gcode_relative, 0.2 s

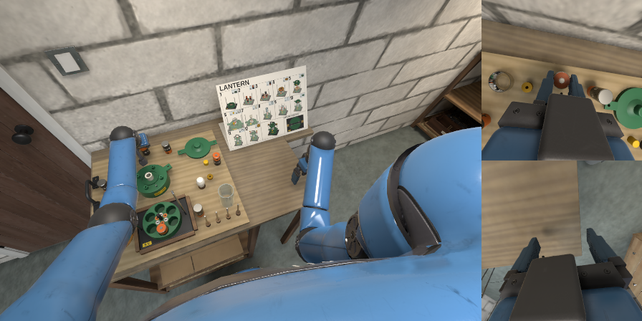R 405 -432 52, 0 0 -100, 0 -100 0, 94. L 783 169 84, 53 -1 -85, -2 -100 0, 32. Base. Camera 97 -26 815, 52 -20 -83, -36 -93 0

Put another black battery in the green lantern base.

T2 G91 G1 X-14.3 Y-5.3 Z28.9 A0.2 B-0.2 C0.0 S27.1
